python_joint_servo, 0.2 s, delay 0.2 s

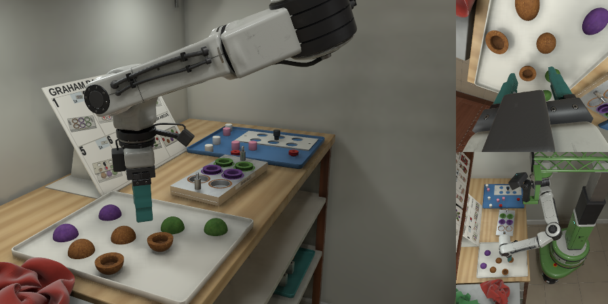R joints -104 81 111 97 -78 -71 -36, 582 351 91, 0 0 -100, 64 -77 0, 66. Torso joints 541. Base. Camera 128 958 448, 39 -86 -32, -91 -41 -1
arm.servo_j([-1.821, 1.421, 1.940, 1.699, -1.368, -1.232, -0.629])
arm.gripper.move(0.066)
torso.move(0.541)
base.move(0.000, 0.000, 0.000)

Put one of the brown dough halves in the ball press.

arm.servo_j([-1.781, 1.368, 1.898, 1.385, -1.421, -1.216, -0.353])
torso.move(0.542)
